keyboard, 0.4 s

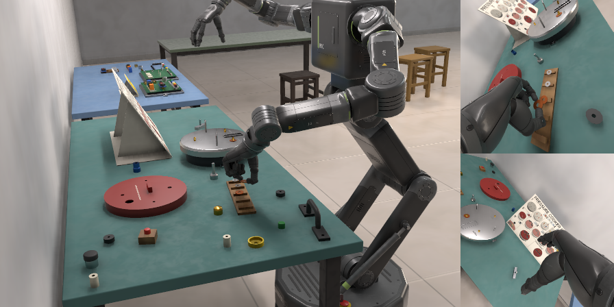R -88 251 1970, 0 100 0, -81 0 -58, 96, tips 15 -12 123, 21 106 124, 4 106 125, -13 107 122, -28 104 102. L 11 557 1293, 0 100 0, 70 -1 -72, 8, tips 18 -30 107, 18 -62 108, 7 -44 64, -10 -41 58, -22 -41 53. Base. Camera 609, -2 34 94, 100 5 0

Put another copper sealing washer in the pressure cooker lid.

R> d1 L> d12 r32 w88 q1 x8 middle 0 -1 0 little 0 -1 -1
